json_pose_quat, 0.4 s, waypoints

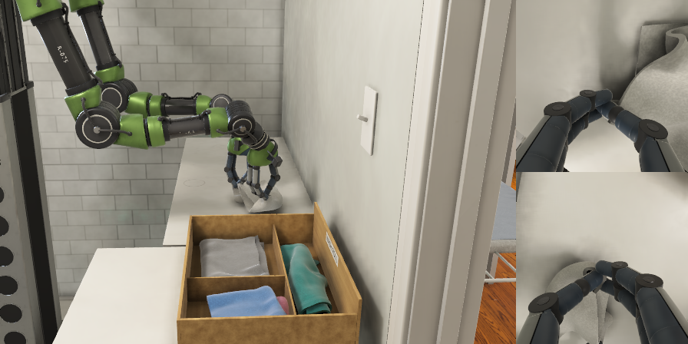R 608 -126 73, 4 2 -100, -84 -53 -4, 0, tips 0 -7 143, 12 1 146, -12 2 146. L 545 43 45, -10 -17 -98, 89 -45 -1, 0, tips 0 2 144, 12 3 144, -12 -4 147. Base. Camera 494 -1484 602, 7 94 -32, 100 -7 1
{"right": {"position": [0.608, -0.126, 0.073], "rotation": [0.017, -0.876, 0.483, -0.011], "gripper": 0.000, "thumb": [0.000, -0.007, 0.143], "index": [0.012, 0.001, 0.146], "middle": [-0.012, 0.002, 0.146]}, "left": {"position": [0.545, 0.043, 0.045], "rotation": [0.047, 0.849, 0.520, -0.085], "gripper": 0.000, "thumb": [0.000, 0.002, 0.144], "index": [0.012, 0.003, 0.144], "middle": [-0.012, -0.004, 0.147]}, "base": [0.000, 0.000, 0.000]}

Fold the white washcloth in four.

{"right": {"rotation": [0.017, -0.876, 0.482, -0.010], "thumb": [0.000, 0.020, 0.126], "index": [0.012, -0.021, 0.132], "middle": [-0.012, -0.020, 0.133]}, "left": {"position": [0.539, 0.047, 0.061], "rotation": [0.038, 0.854, 0.516, -0.061], "thumb": [0.000, -0.026, 0.124], "index": [0.012, 0.023, 0.132], "middle": [-0.012, 0.023, 0.131]}}
